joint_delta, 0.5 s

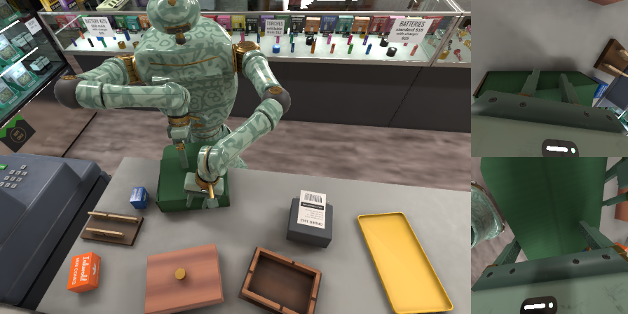R joints 126 15 -99 113 -122 98 -22, 474 -10 949, 33 -1 -94, 94 0 33, 110. L joints 107 16 -94 67 -98 81 22, 641 19 901, 8 -38 -92, -6 -92 38, 39. Torso joints 207. Base. Camera 1032 159 1601, -63 0 -78, 7 100 -6

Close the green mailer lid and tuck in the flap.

R509503517481542515466500 B500500500
